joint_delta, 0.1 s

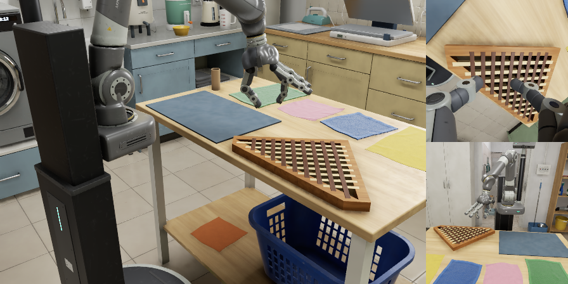R joints 1 7 -35 118 -13 51 4, 446 -292 181, 13 -18 -98, 58 -79 22, 46, tips 0 -36 176, 30 125 157, 0 33 178, -30 125 157. Torso joints 752. Base. Camera -572 -1050 612, 65 64 -42, 70 -72 -2

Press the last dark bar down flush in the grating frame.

R545533494423515606394499t500501500m500500500r500500500 B500500500
